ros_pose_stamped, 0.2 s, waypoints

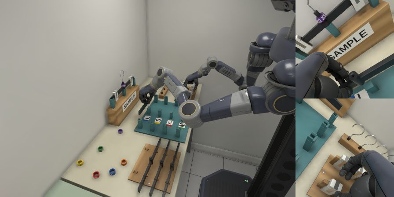R 431 -295 96, 0 0 -100, 100 1 0, 30, tips 15 24 125, 23 69 125, 6 69 125, -10 40 66, -21 40 59. L 655 -6 121, 1 -1 -100, -100 -2 -1, 4, tips 15 -37 124, 23 -56 126, 6 -56 125, -10 -43 56, -22 -42 51. Base. Camera 309 826 698, 32 -79 -52, -93 -36 -3
right_pose: {position: {x: 0.4306, y: -0.2950, z: 0.0956}, orientation: {x: -0.705, y: -0.709, z: 0.001, w: 0.001}}
right_gripper: {position: 0.0298}
right_thumb: {thumb_x: 0.0152, thumb_y: 0.0242, thumb_z: 0.1246}
right_index: {index_x: 0.0233, index_y: 0.0692, index_z: 0.1249}
right_middle: {middle_x: 0.0063, middle_y: 0.0688, middle_z: 0.1248}
right_ring: {ring_x: -0.0099, ring_y: 0.0400, ring_z: 0.0663}
right_little: {little_x: -0.0214, little_y: 0.0395, little_z: 0.0593}
left_pose: {position: {x: 0.6552, y: -0.0065, z: 0.1209}, orientation: {x: 0.713, y: -0.701, z: 0.006, w: 0.001}}
left_gripper: {position: 0.0039}
left_thumb: {thumb_x: 0.0147, thumb_y: -0.0370, thumb_z: 0.1241}
left_index: {index_x: 0.0235, index_y: -0.0556, index_z: 0.1257}
left_middle: {middle_x: 0.0059, middle_y: -0.0562, middle_z: 0.1253}
left_ring: {ring_x: -0.0100, ring_y: -0.0428, ring_z: 0.0559}
left_little: {little_x: -0.0219, little_y: -0.0417, little_z: 0.0506}
base: {forward: 0.0000, left: 0.0000, turn_left: 0.000}

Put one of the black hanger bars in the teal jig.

right_pose: {position: {x: 0.4305, y: -0.2947, z: 0.0957}, orientation: {x: -0.705, y: -0.709, z: 0.002, w: 0.001}}
right_gripper: {position: 0.0294}
right_thumb: {thumb_x: 0.0153, thumb_y: 0.0241, thumb_z: 0.1239}
right_index: {index_x: 0.0233, index_y: 0.0694, index_z: 0.1250}
right_middle: {middle_x: 0.0063, middle_y: 0.0681, middle_z: 0.1249}
right_ring: {ring_x: -0.0099, ring_y: 0.0400, ring_z: 0.0664}
right_little: {little_x: -0.0210, little_y: 0.0390, little_z: 0.0592}
left_pose: {position: {x: 0.6547, y: -0.0041, z: 0.1097}, orientation: {x: 0.713, y: -0.701, z: 0.010, w: 0.000}}
left_gripper: {position: 0.0000}
left_thumb: {thumb_x: 0.0168, thumb_y: -0.0553, thumb_z: 0.1175}
left_index: {index_x: 0.0215, index_y: -0.0452, index_z: 0.1213}
left_middle: {middle_x: 0.0053, middle_y: -0.0477, middle_z: 0.1216}
left_ring: {ring_x: -0.0102, ring_y: -0.0430, ring_z: 0.0558}
left_little: {little_x: -0.0215, little_y: -0.0417, little_z: 0.0505}
